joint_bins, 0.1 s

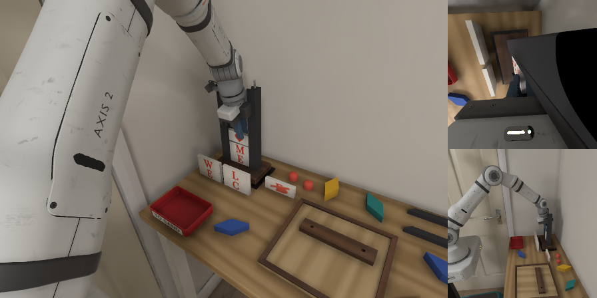R joints -16 42 88 -8 37 -62, 693 162 148, 23 -2 -97, 97 -10 23, 12. Torso joints 536. Base. Camera 113 -180 526, 68 49 -54, 54 -84 -8

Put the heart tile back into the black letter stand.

128 128 128 128 128 128 61 128 128 128 128
